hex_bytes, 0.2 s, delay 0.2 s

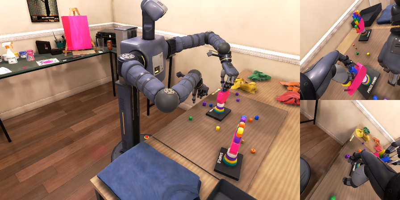R 295 564 971, 3 100 4, 65 -6 76, 52, tips 15 13 124, 24 80 125, 6 80 126, -10 40 66, -22 39 60. L 442 472 962, -4 100 -7, -29 6 96, 15, tips 14 -30 124, 24 -60 126, 7 -60 125, -10 -43 56, -22 -42 51. Base. Camera 1458, 1 51 86, 100 -1 0

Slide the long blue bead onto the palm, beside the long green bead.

7FC88380880080080073D8008008008008008008008008008008008008008008008007FF7F8800800800D2A7F385C80D80D7BE80D8007CC80D800800800800800800800800800
